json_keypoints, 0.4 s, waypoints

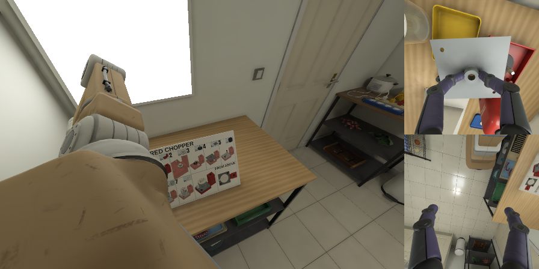R 410 -138 560, 0 0 -100, 0 100 0, 126, tips 0 -74 146, 0 74 147. L -71 607 119, 0 1 -100, -8 100 1, 25, tips 0 21 145, 0 -21 146. Base. Head 57 40. Camera 59 75 724, 41 64 -65, 84 -54 0
{"right": {"points": [410.0, -137.7, 679.6, 409.7, -211.1, 559.8, 409.7, -65.0, 559.4], "thumb": [0.0, -74.4, 146.1], "index": [0.0, 73.6, 146.7]}, "left": {"points": [-70.7, 606.3, 238.9, -72.7, 629.6, 119.0, -69.1, 584.8, 118.7], "thumb": [0.0, 20.7, 145.5], "index": [0.0, -20.8, 146.2]}, "base": [0.0, 0.0, 0.000], "head": [1.001, 0.701]}

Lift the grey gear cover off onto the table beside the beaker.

{"right": {"points": [410.0, -137.3, 679.6, 409.7, -210.8, 559.8, 409.7, -64.7, 559.4]}, "left": {"points": [-35.2, 452.9, 200.1, -36.1, 467.7, 80.1, -34.3, 437.8, 80.1], "thumb": [0.0, 0.0, 136.7], "index": [0.0, 9.8, 131.5]}, "base": [0.0, 0.2, 0.000]}
